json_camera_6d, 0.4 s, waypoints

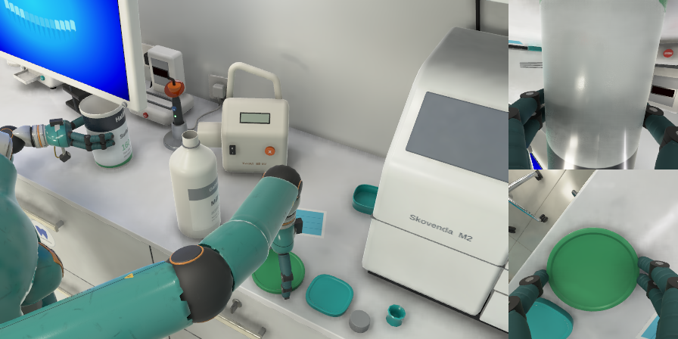R 48 206 987, 0 76 64, -25 -62 74, 107, tips 0 -63 146, 12 61 147, -12 61 147. L -391 -109 1236, 95 -15 27, -31 -59 74, 97, tips 0 59 146, 12 -55 147, -12 -55 147. Camera 801, 0 -77 -63
{"right": {"position": [0.048, 0.206, 0.987], "rotation": [-0.969, 0.157, -0.190, -0.247, -0.625, 0.741], "gripper": 0.107, "thumb": [0.000, -0.063, 0.146], "index": [0.012, 0.061, 0.147], "middle": [-0.012, 0.061, 0.147]}, "left": {"position": [-0.391, -0.109, 1.236], "rotation": [-0.049, 0.790, 0.612, -0.306, -0.595, 0.743], "gripper": 0.097, "thumb": [0.000, 0.059, 0.146], "index": [0.012, -0.055, 0.147], "middle": [-0.012, -0.055, 0.147]}}

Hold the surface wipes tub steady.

{"right": {"position": [0.043, 0.191, 0.974], "rotation": [-0.968, 0.157, -0.193, -0.249, -0.627, 0.738], "gripper": 0.093, "thumb": [0.000, -0.026, 0.145], "index": [0.012, 0.034, 0.149], "middle": [-0.012, 0.033, 0.148]}, "left": {"position": [-0.381, -0.101, 1.217], "rotation": [-0.048, 0.788, 0.614, -0.303, -0.597, 0.743], "gripper": 0.082, "thumb": [0.000, 0.023, 0.143], "index": [0.012, -0.026, 0.145], "middle": [-0.012, -0.025, 0.145]}}
